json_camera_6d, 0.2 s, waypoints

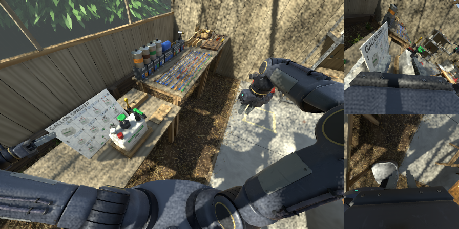R 357 -14 570, 0 65 76, 100 0 0, 24. L -611 106 587, 60 -50 63, 73 3 -68, 60. Base. Head 0 49. Camera 798, 1 -65 -76
{"right": {"position": [0.357, -0.014, 0.570], "rotation": [0.000, -0.757, 0.654, 1.000, 0.003, 0.004], "gripper": 0.024}, "left": {"position": [-0.611, 0.106, 0.587], "rotation": [-0.320, -0.868, -0.381, 0.734, 0.027, -0.678], "gripper": 0.060}, "base": [0.000, 0.000, 0.000], "head": [0.000, 0.851]}

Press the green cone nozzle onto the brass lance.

{"right": {"position": [0.357, -0.014, 0.570], "rotation": [0.000, -0.757, 0.653, 1.000, 0.002, 0.003], "gripper": 0.024}, "left": {"position": [-0.639, 0.144, 0.608], "rotation": [-0.349, -0.849, -0.396, 0.766, -0.016, -0.642], "gripper": 0.060}, "base": [0.000, 0.000, 0.000], "head": [-0.001, 0.851]}
